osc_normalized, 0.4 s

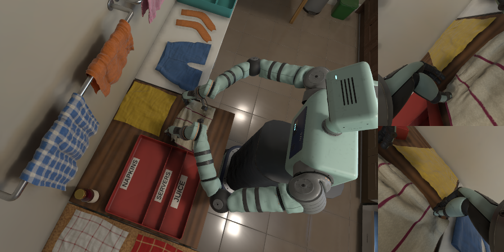R 599 -94 37, 0 0 -100, 100 0 0, 0, tips 14 37 105, 19 42 106, 3 39 106. L 603 96 37, 4 0 -100, -100 0 -4, 32, tips 11 -17 104, 19 -62 106, 2 -61 105. Base. Camera 501 429 1024, 4 -38 -92, -95 -31 8

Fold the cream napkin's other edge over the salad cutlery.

[0.000, 0.000, 0.000, 0.000, 0.000, 0.000, 1.00, 0.000, 0.000, 0.000, 0.000, 0.000, 0.000, 0.000, 0.000, 0.000, 0.000, -0.001, -0.046, 0.000, 0.000, 0.000, 0.24, 0.000, 0.000, 0.000, -0.009, 0.007, -0.004, 0.006, 0.002, 0.000, 0.000, 0.000, 0.000]
